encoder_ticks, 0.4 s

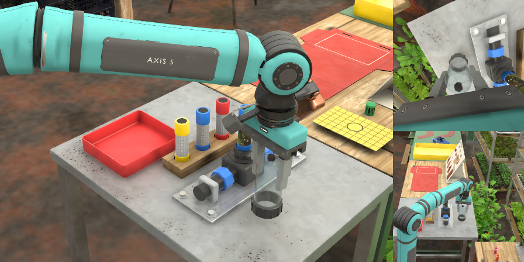R joints 25 -1 101 0 80 -31, 592 -249 112, 0 0 -100, -10 100 0, 50. Camera 24 -880 762, 45 70 -55, 84 -54 1
2334,2038,3192,2049,2962,1699,50

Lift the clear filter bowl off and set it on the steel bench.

2334,2042,3226,2049,2923,1708,40
